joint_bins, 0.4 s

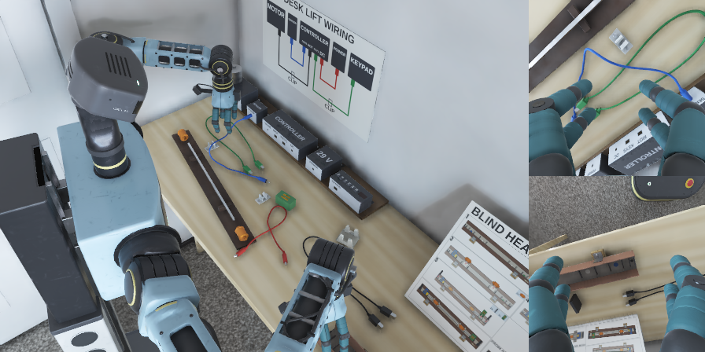R joints -21 96 24 131 97 -89 -47, 353 -320 193, 0 0 -100, 0 100 0, 112, tips 19 -66 131, 19 66 131, -19 66 131, -19 -66 131. L joints 108 87 -116 109 -92 82 80, 404 425 125, 1 1 -100, 53 85 1, 50, tips 19 32 131, 19 -35 131, -19 -33 131, -19 34 131. Torso joints 659. Base. Camera 64 -739 1142, 26 64 -72, 93 -37 0

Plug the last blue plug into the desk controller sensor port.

128 128 128 128 128 128 128 255 128 128 128 128 128 128 128 128 128 128 128 128 108 117 122 157 112 106 123 43 128 121 128 128 137 128 128 136 128 128 120 128 128 128 128 128
